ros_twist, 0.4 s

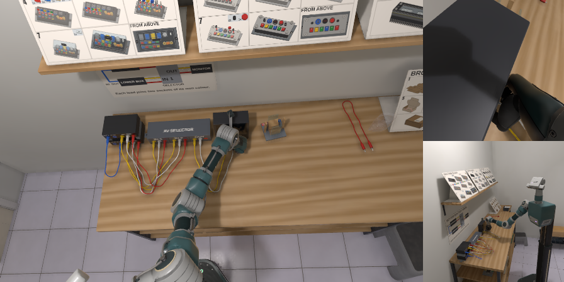R 429 -617 21, 42 21 -88, -54 -72 -43, 0, tips 17 35 106, 19 56 108, 7 45 63, -10 43 56, -22 42 51. Base. Camera -30 -301 1276, 38 -18 -91, -60 -79 -10

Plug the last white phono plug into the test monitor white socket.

twist: {linear: {x: 0.022, y: -0.013, z: 0.003}, angular: {x: 0.00, y: 0.00, z: 0.00}}
gripper: {position: 0.000}
thumb: {thumb_x: 0.004, thumb_y: 0.031, thumb_z: -0.022}
index: {index_x: 0.007, index_y: -0.026, index_z: -0.023}
middle: {middle_x: 0.000, middle_y: 0.000, middle_z: 0.000}
ring: {ring_x: 0.000, ring_y: 0.001, ring_z: 0.002}
little: {little_x: 0.000, little_y: 0.000, little_z: 0.000}
cmd_vel: {linear: {x: 0.000, y: 0.000}, angular: {z: 0.000}}
